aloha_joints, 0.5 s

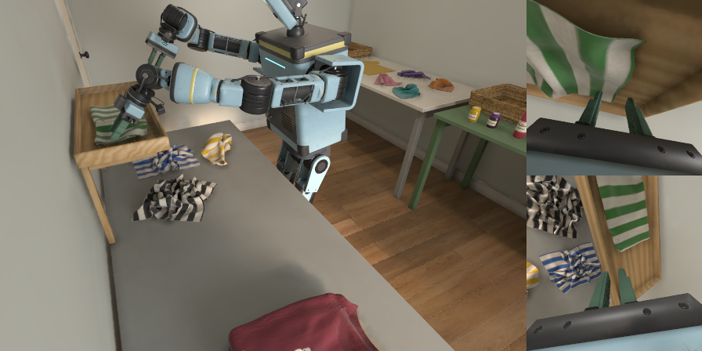R joints 108 33 -71 94 70 -96 -34, 559 -169 1275, 57 0 -82, 82 1 57, 16. L joints 103 15 -83 49 66 -63 -144, 743 158 1181, 67 -5 -74, 3 100 -4, 40. Torso joints 514. Base. Camera 715 1145 1611, -36 -75 -56, -90 44 0
[1.796, 0.268, -1.446, 0.852, 1.158, -1.096, -2.510, 0.36, 1.891, 0.574, -1.238, 1.642, 1.218, -1.680, -0.594, 0.14, 0.514, 0.000, 0.000, 0.000]

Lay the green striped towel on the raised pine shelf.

[1.769, 0.267, -1.448, 0.853, 1.144, -1.073, -2.500, 0.37, 1.891, 0.574, -1.238, 1.642, 1.218, -1.680, -0.594, 0.14, 0.514, 0.000, 0.000, 0.000]
